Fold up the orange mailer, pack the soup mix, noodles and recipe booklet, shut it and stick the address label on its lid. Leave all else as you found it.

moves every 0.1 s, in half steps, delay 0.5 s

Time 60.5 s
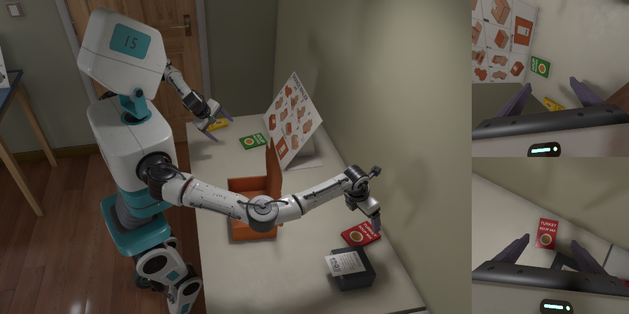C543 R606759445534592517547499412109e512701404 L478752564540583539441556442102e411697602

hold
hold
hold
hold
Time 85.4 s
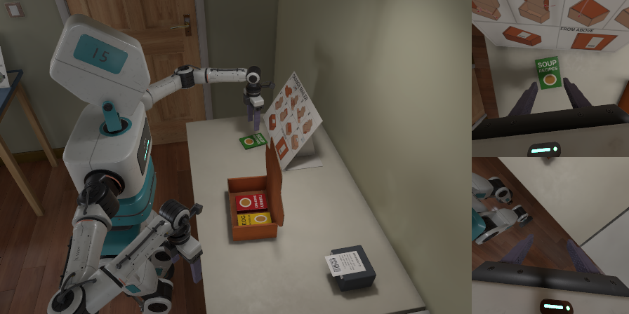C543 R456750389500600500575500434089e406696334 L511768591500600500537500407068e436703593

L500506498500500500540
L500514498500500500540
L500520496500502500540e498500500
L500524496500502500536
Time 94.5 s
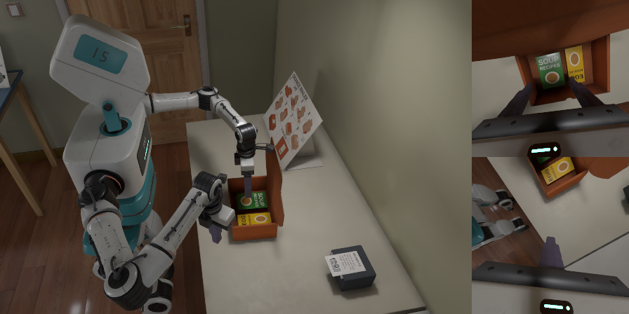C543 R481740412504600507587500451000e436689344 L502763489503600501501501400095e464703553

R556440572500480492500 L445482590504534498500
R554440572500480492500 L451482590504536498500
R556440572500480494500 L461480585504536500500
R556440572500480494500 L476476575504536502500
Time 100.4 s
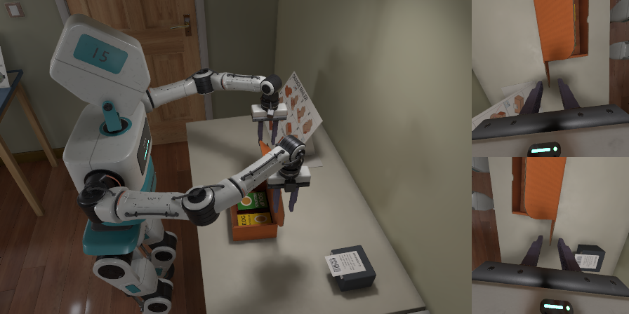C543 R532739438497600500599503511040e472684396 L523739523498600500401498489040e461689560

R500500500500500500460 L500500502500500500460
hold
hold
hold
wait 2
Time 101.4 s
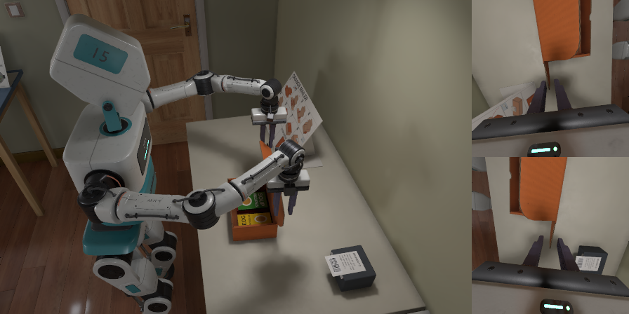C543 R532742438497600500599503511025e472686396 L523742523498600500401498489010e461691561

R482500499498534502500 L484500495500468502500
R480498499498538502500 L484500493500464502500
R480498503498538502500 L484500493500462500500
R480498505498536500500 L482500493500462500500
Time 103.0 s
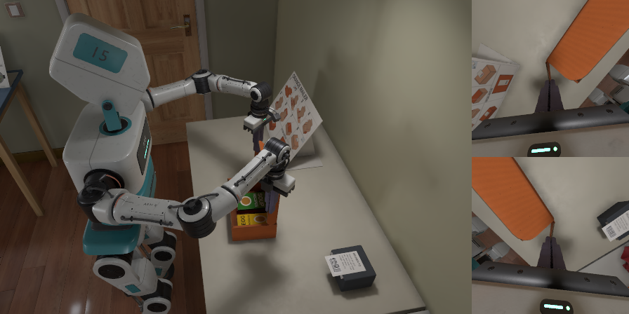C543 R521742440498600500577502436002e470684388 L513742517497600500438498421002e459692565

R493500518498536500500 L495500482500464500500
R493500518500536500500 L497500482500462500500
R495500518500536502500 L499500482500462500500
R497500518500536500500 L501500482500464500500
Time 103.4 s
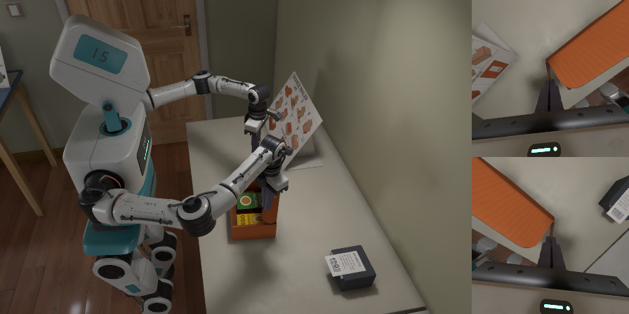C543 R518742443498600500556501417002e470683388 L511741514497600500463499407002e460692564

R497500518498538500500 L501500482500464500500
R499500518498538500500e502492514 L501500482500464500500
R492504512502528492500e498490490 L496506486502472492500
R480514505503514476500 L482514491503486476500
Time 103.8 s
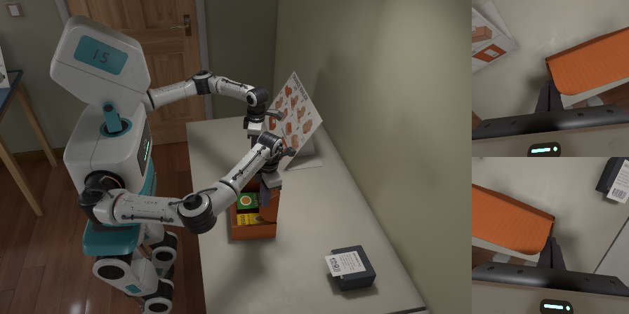C543 R517742447498600499530500405002e470683390 L510741510497600500490500400002e461691562

R472520497503504464500 L472522495503498464500
R470524495505500464500 L470524497503500462500
R474528497505500464500 L472526499503500464500
R476530497505500464500 L476530499505500462500
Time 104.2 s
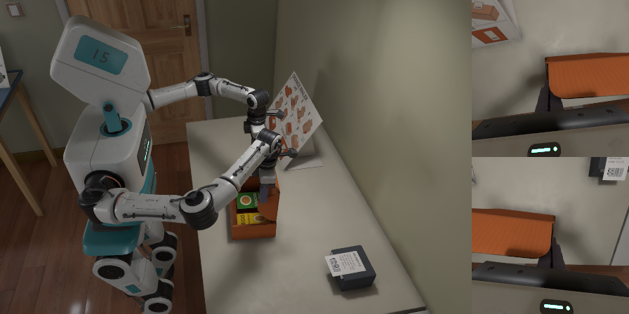C543 R516742451497600500502500400002e471682393 L510741506497600500519500402002e462691559

R478534497505500464500 L478532499505500462500
R478536497503500464500 L478532499505500464500
R480538497503500464500 L482534499505500464500
R484540497505502466500e502528496 L484536499503498466500
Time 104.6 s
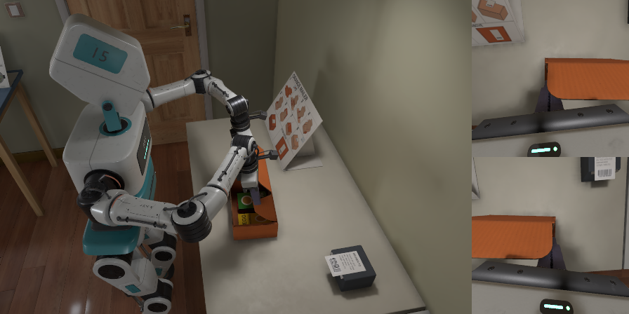C543 R511745452521598502497503400002e467682381 L505746504521598502524497403002e458693569

R488542498505502466500 L488538498503498464500
R492542498505500464500 L492540500505500464500e506538486
R494544498505500466500 L496540500505500464500e507540480
R498544498505502466500 L498540500503500464500
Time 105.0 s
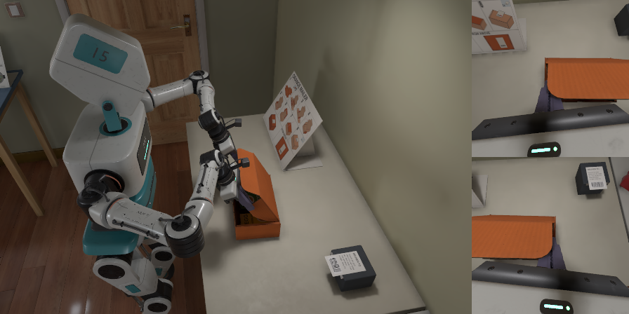C543 R506752451549587505499506400002e464685374 L500753504549587505522493403002e454698575

R498534500503500474500 L500530500501500472500
R500518500502500490500 L500512500
hold
R502502500500500502500
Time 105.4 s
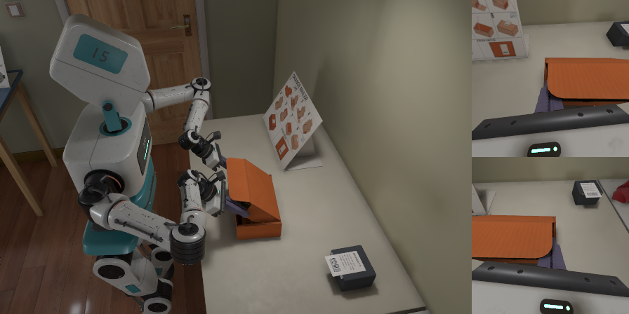C543 R502761451573568508501510400002e465694374 L497761504572569508520490402002e455707573

hold
R502504500
hold
L502496498
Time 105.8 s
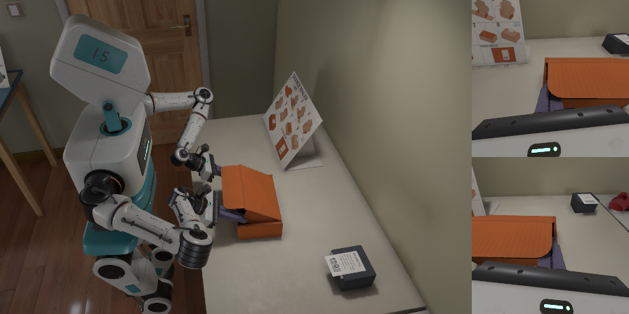C543 R502767451585552509503512401002e467705378 L496768504585553508517488402002e455715569

hold
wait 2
R502500500500500506540 L500496500500500504540
R504494500498500510540 L500492500498500508540
R504494500498500510540 L502490500498500510540
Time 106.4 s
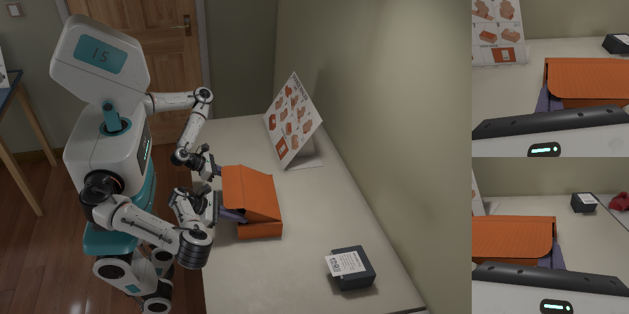C543 R502767451585553509503512401002e467705378 L496768504584553509517488402002e455715569

R504492500498500512540e498476490 L502488500500500512540
R510478498495496520540e495452482 L506478502503502522540
R512464498491494530525 L510466506503504532538
R508456496489492534500 L504454508503508536500
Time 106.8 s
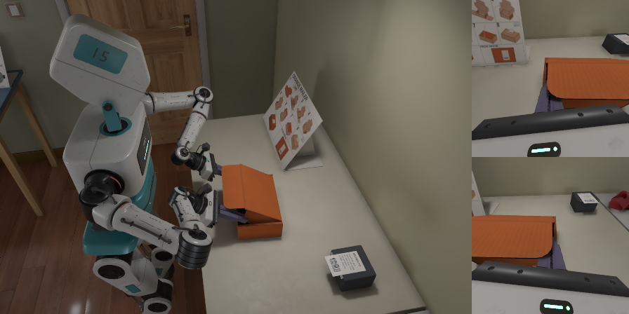C543 R502767451584553509503512401002e467704378 L496767504584554509518488402002e455714569

R500446496489490532500 L498444506505512534500
R488436494487486526500 L488442504507518528500
R474432497487480522500e478438485 L480446503507524520500e483448523
R464442505487472516500 L486464502506530514500
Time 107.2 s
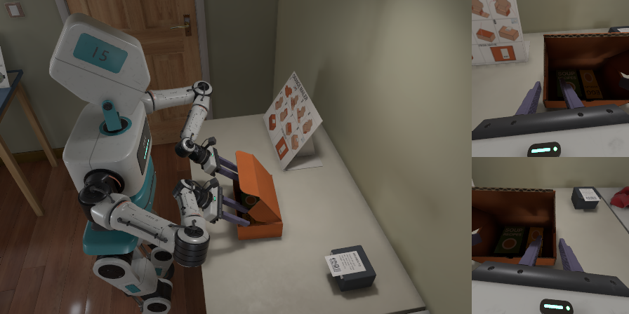C543 R503763450576565508503508400055e466698376 L498763504575566508518492402061e455709572

R460452513488468512500 L494486500506534510500
R457458521488468512500 L500500500506536506500
R453458528488466512500 L504504502504538506500
R453456534488466510500 L504508504504538506500
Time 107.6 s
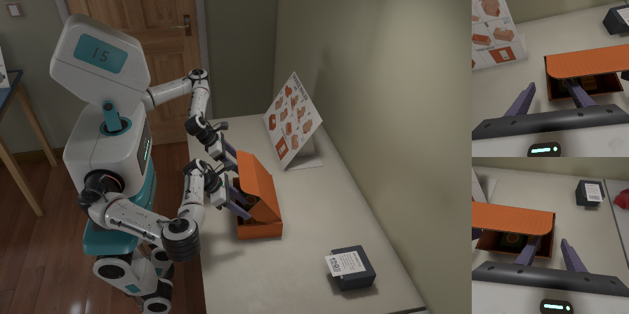C543 R502750449559581507511501401057e462684371 L496750505559581504508499400080e453697577

R459456537488468510500 L504512506504538506500
R469458539488468510500 L506518506504536506500
R479460541488466510500 L506520506506536506500
R491464540488466510500 L506520506506538506500
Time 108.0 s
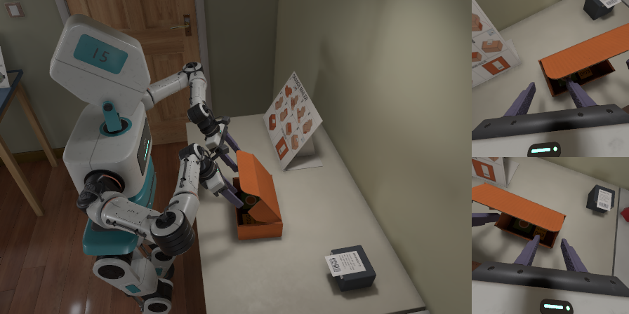C543 R493739453548587512535494407057e459675369 L495747505553585493481504402080e447692583

R501466538488468510500e511482540 L508522508504538506500
R515470536488468510500e513488542 L508522510504538506500
R527474535488466510500e515494544 L508522508506538506500
R535480531488466510500 L510524508506538506500
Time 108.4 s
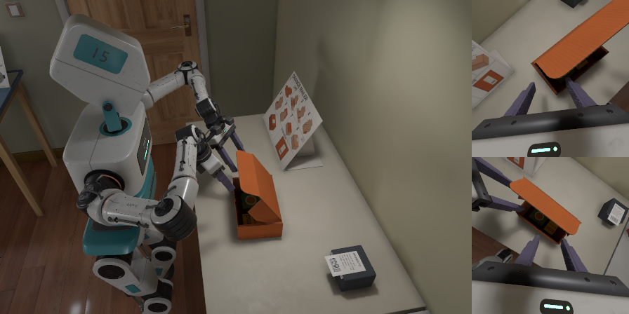C543 R485731460539591515556490418057e460668375 L496750506546587483457505410080e442694589

R541484527490466508500 L510524508504538506500
R545490525490466506500 L512520508504536504500
R549494520488466506500 L512518506504536504500e514500490
R549496516488466508500 L512518506506538506500
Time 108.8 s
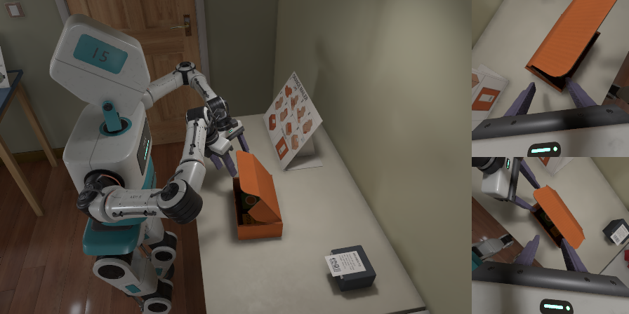C543 R485723469527595515576489436057e462665384 L498754508535590474432506426080e439696591

R544500515490466508500 L514516506506538506500
R542504511490466506500 L516514503504538506500
R538510507490466506500 L516512503504536504500
R532514503490466506500 L512508504504526502500
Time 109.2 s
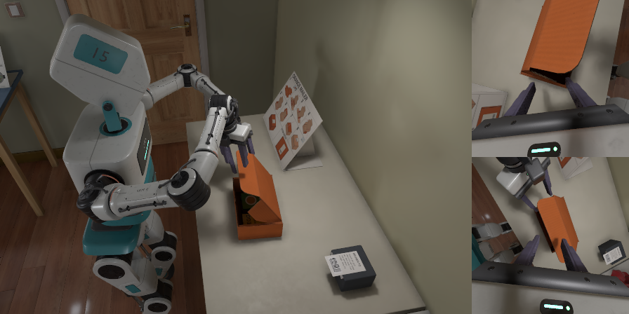C543 R495719475515598512592491462057e466666394 L501760510522593469412504452080e440698591

R528514499490468504500 L506504502504514502500
R520512497494476502500 L502500500502506502500
R512508498496486502500
hold
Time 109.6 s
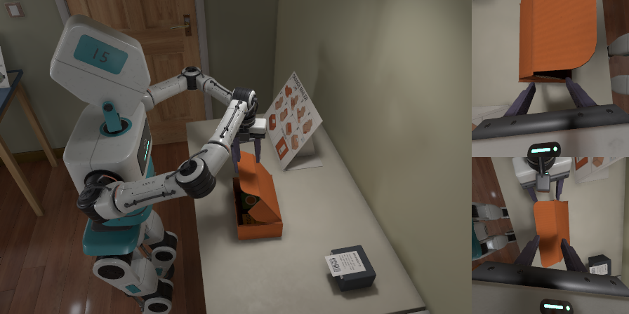C543 R505719478505600506599496488057e469669407 L504763511508594468402501479080e445699586

hold
hold
hold
hold
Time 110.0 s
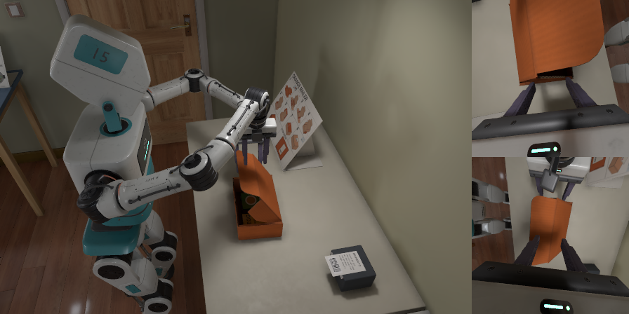C543 R510722478500600501600500509057e470672416 L505764511503595469401499490080e448700583

L500502502
hold
L500502500
hold
hold
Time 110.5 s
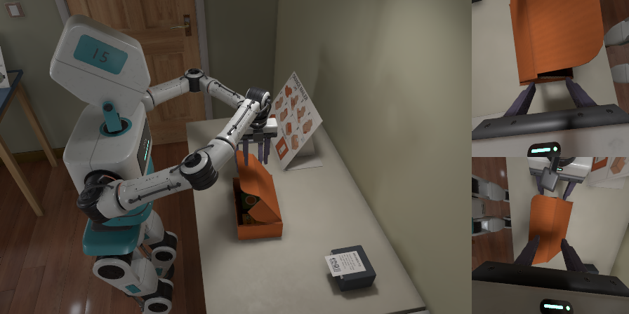C543 R510722478500600500599500510057e470672417 L505764511503595469401500489080e448699583

R486530500500502500500e507506482 L502526502500502500500e500504500
R474560501500504500500e513522470 L504548504500506500500
R476584501e513534472 L500542502
R482594501 L496524500
R490580500 L496510502
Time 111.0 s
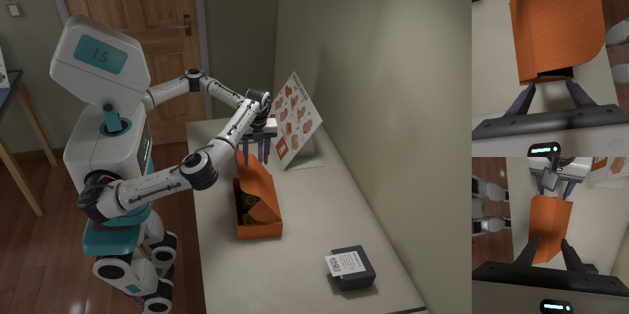C543 R510722478500600500599500510057e470672417 L505764511503595469401500489080e448700583

R500560500
R508544500500500498500
R510538500500502494500
R506538500502502486500
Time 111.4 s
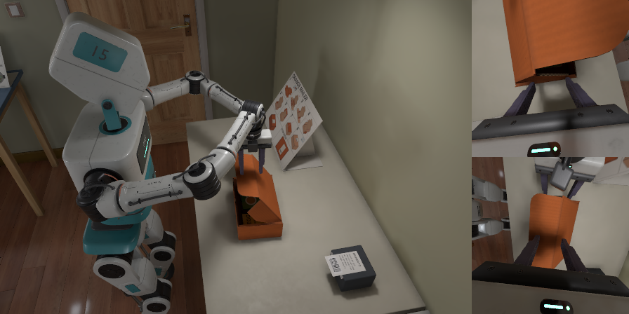C543 R506736478500600500600500508057e472676412 L506772512502595469400500492080e448702582

R500542500501500478500
R494542498501500474500e499502476
R488544498501500474500e497496474
R490540498501500476500
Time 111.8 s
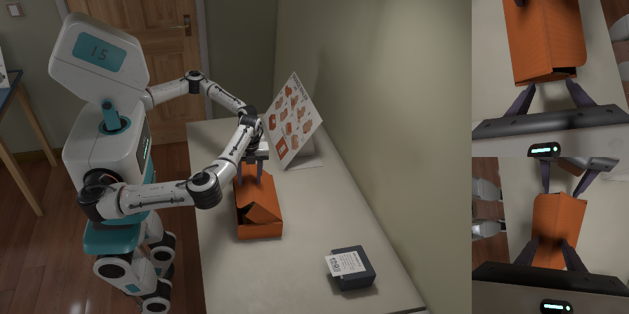C543 R505748478500600500600500509057e474683410 L505772512503595469400501492080e448702583

R492536498501502482500
R492532500502502486500
R492528500502500488500
R496518500
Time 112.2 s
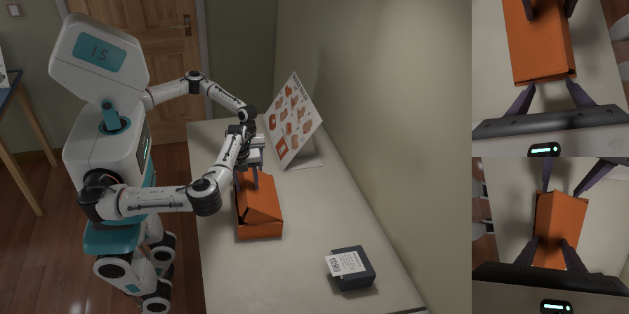C543 R503757478517599501598483508058e474685405 L505772512503595469400501492080e448702583

hold
hold
R490510498500498508505
R478518497499498516500
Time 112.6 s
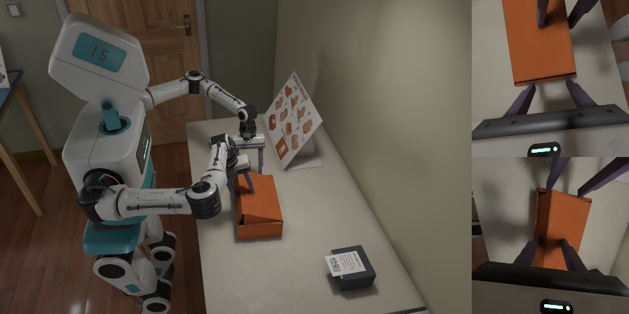C543 R500764478531595502595469508058e474685403 L505772512503595469400501492080e448702583

R476524497497498526500
R484526499497500532500
R492524498497500536500
R496518500495500534500
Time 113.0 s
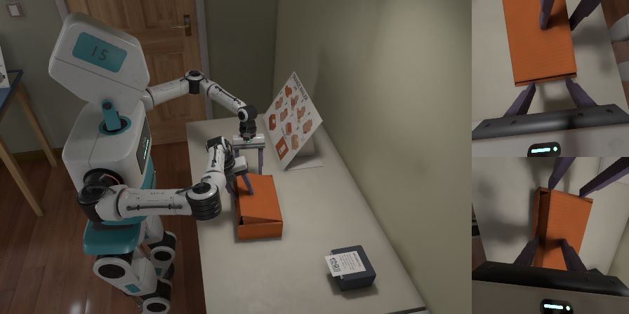C543 R499765478532595503594468508057e474686403 L505772512503595469400501492080e448702583

R500516500497500520500
R500514500500500506500
R500510500
hold
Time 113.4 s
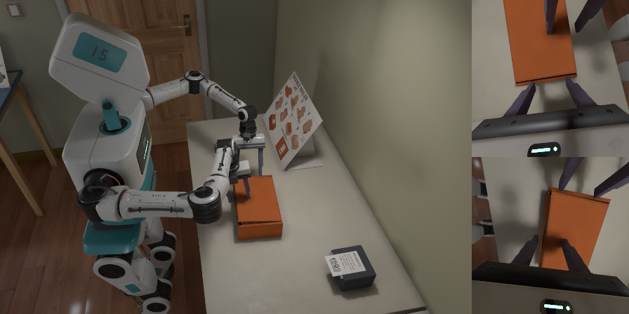C543 R495770477513599502599487509062e474690403 L505772512503595469400501492080e448702583

hold
R506470498502500498514 L496472502504500502460
R512434494506502494500e495458476 L496440500508500502460
R528428485513504484500 L494440490518500501460
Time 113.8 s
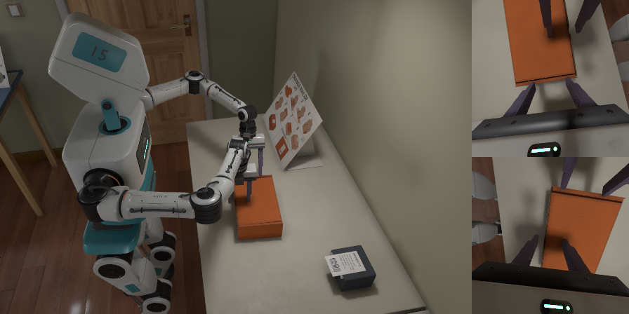C543 R495772477501600500600499509062e474694405 L505772512503595469400501492080e448702583

R543446473521504475500 L487464480528500503460
R567464454521504473500 L487478474532498505471
R580474439517504475500 L485484474532498503500
R582484431515502478500 L489488480524498501500
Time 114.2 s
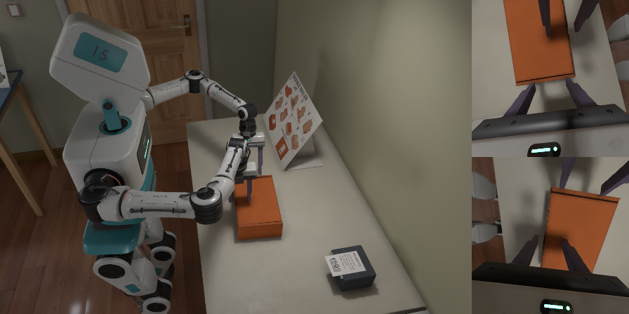C543 R496768477502600502600498509062e474693404 L505768512503595470400500492080e448701583

R582494427511502480500 L494492490514500502500
R582502425507502482500e472510441 L498496496
R580504423505502484500
R577506419506502486500 L498500500500500500500
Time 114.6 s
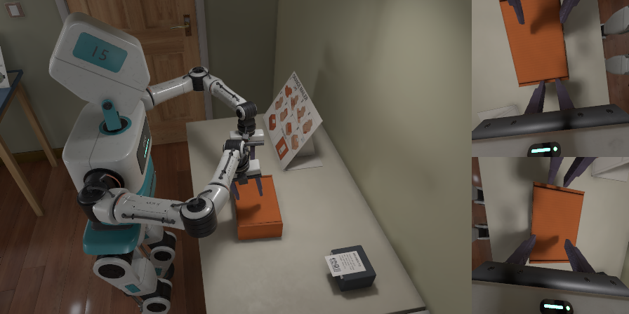C543 R507757469520597515598479504076e471686390 L503760507501600490400500491027e454693574

R573510418504502486500
R569514416500502486500
R567514414498502486500
R563512408494500486500e483504479
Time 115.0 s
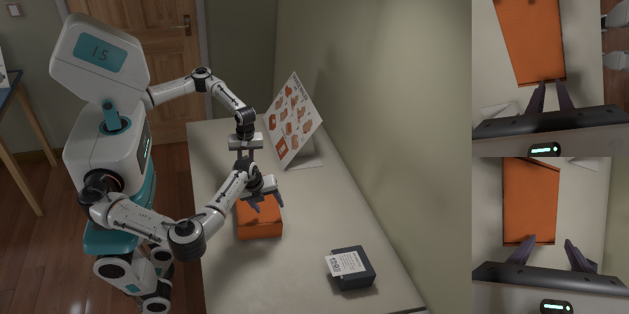C543 R525756453535591522593464501076e465689374 L501758505500600500400500491027e458690567

R557508404490498486500 Le500496500
R557492406483496483500
R559482412479494479500
R570496440483494475500
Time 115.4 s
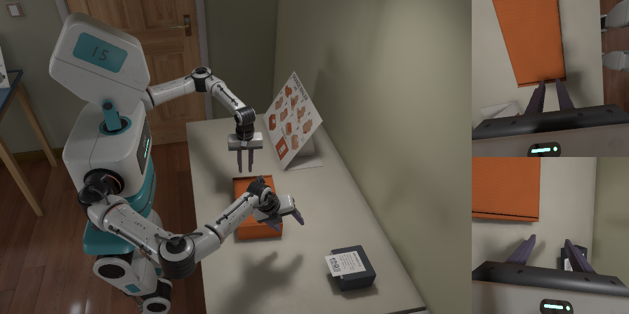C543 R541758434544587523589455499076e460693365 L501758505500600500400500491027e458690567

R581514469487494472500
R566532492493496482500
R540536503498498492500
R518524505
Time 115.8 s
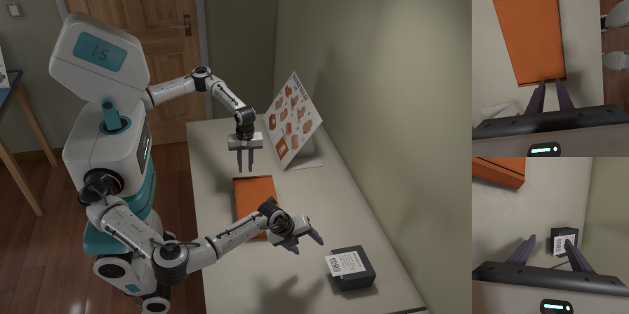C543 R555758413554583517583445506076e456694361 L501758505500600500400500491027e458689567

L500500500
hold
hold
R508514502
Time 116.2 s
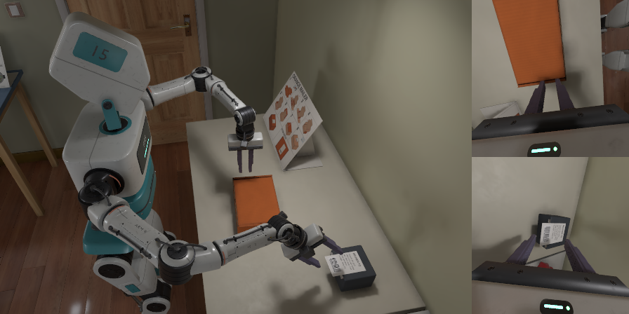C543 R569762407565575513574434514076e459698364 L501758505500600500400500491027e458689567

R518528503
R522532505
R522524503
R512514502
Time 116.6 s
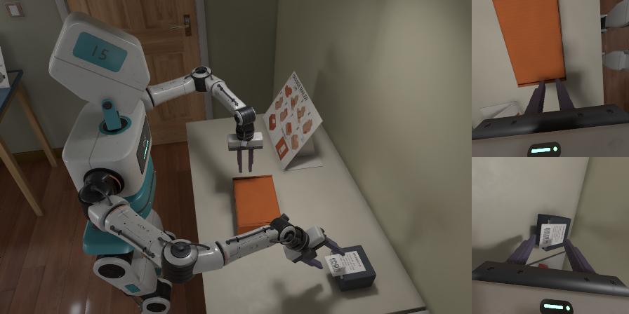C543 R571764407566574513573433515076e460700366 L501758505500600500400500491027e458689567

hold
hold
R500500500500500500460
R500500500500500500460
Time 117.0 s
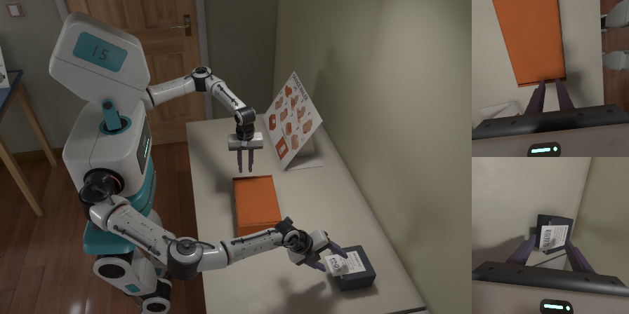C543 R575769408565575513573433514076e462702369 L501758505500600500400500491027e458690567

R500500500500500500460
R500500500500500500460
R500500500500502500460
R500500500500502500464
hold
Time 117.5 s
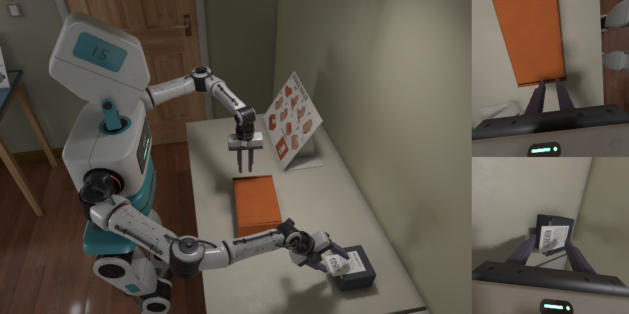C543 R576770408566574513573433514076e463704371 L501758505500600500400500491027e458690567

R500500500
hold
hold
R498500498
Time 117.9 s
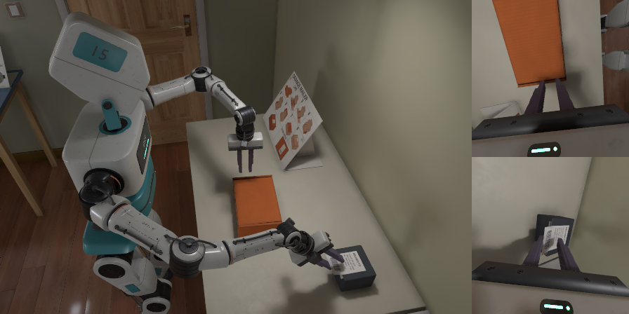C543 R575770408566574512573433514036e463704371 L501758505500600500400500491027e458690567

R498486498
R498470496
R498454496
R500442498
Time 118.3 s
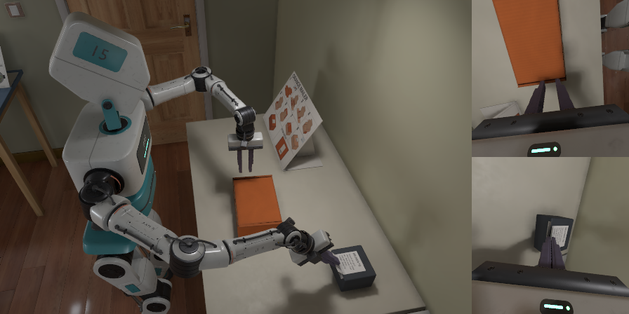C543 R576770408566574512573433514000e463703371 L501758505500600500400500491027e458690567

R498438498
R494432500e496466488
R484424509e487460484
R473424521502502498500e485462480
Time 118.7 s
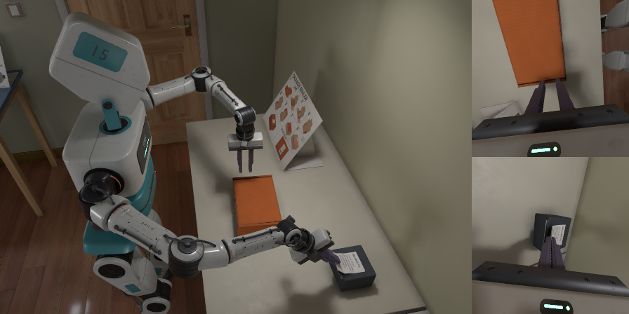C543 R576767407566574512573433514000e463702371 L501758505500600500400500491027e458690567

R451444544502504496500e481468477
R434468564500504496500
R428488574500504496500
R429498580500504496500
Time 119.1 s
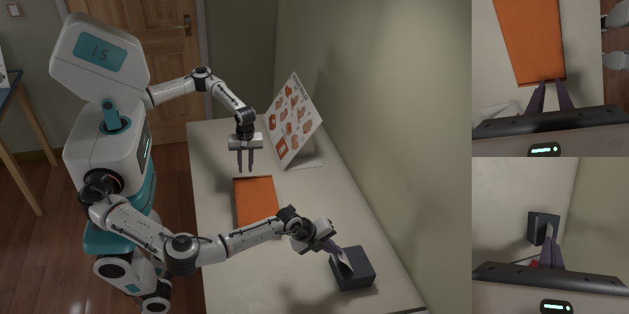C543 R574751407566574512573433514000e462696368 L501758505500600500400500491027e458689567

R427504582
R429506582502502498500
R429508580
R429512580500502500500e523494535
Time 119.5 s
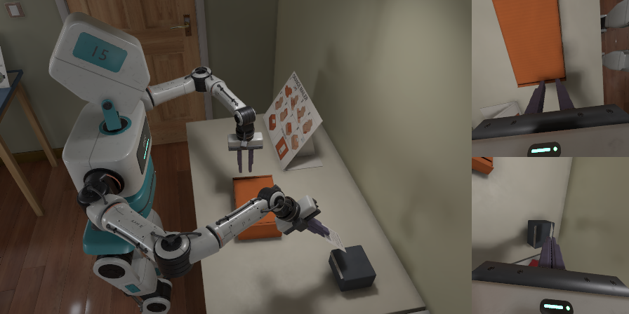C543 R562740418569572511571431512000e458689364 L501758505500600500400500491027e458690567

R429514580500502498500e527494545
R429514580500502498500
R426516576502502498500
R426518576502504498500 L506500496
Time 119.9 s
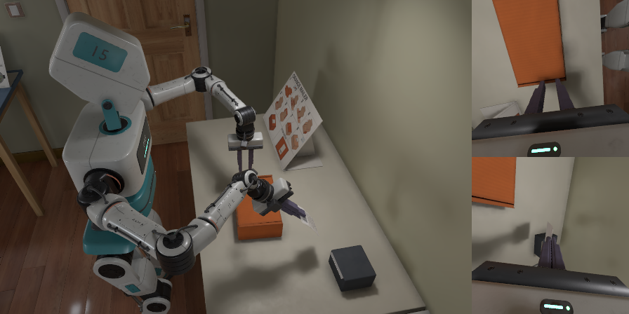C543 R546741436571570510569429510000e459688365 L501758505500600500400500491027e458690567

R424520574500504498500 L537500471
R426522570 L566500446
R442520554500502500500e520506563 L562500446
R459514537e512500550 L545500461
